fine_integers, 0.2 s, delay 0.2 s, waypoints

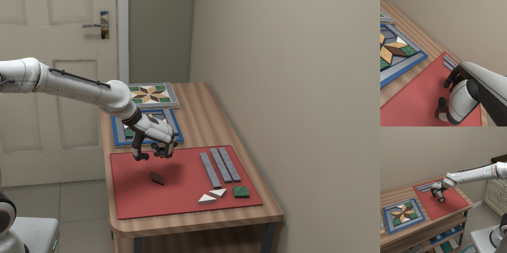R 464 361 48, 0 1 -100, 94 33 0, 17, tips 24 39 155, 24 94 156, 9 62 105, -14 57 94, -30 56 85. Base. Camera 520 -858 891, 4 86 -50, 100 -1 6
46397,36064,4755,-18097,-25560,-138,1740,2397,3936,15481,2408,9446,15636,904,6166,10543,-1373,5714,9363,-2999,5594,8454,0,0,0

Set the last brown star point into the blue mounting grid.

47548,31454,3180,-19391,-24688,-60,1829,2376,3839,15482,2378,9333,15720,900,6182,10477,-1375,5715,9364,-3040,5593,8463,0,-38,0
